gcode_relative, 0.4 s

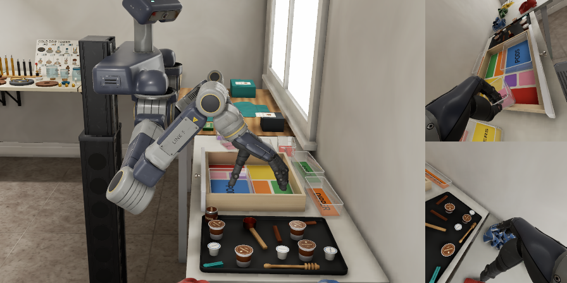R 350 -487 1069, 0 0 -100, 100 0 0, 96, tips 15 -12 123, 21 106 124, 4 106 125, -13 107 122, -28 104 102. L 328 339 919, 3 -3 -100, -51 86 -4, 0, tips 15 -40 124, 24 -51 125, 6 -52 125, -10 -43 56, -22 -42 51. Base. Camera 211 -1525 1531, 3 94 -33, 100 -2 2

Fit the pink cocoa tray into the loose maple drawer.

T2 G91 G1 X-19.2 Y-53.1 Z-0.2 A-0.3 B-0.2 C-17.1 S0.0
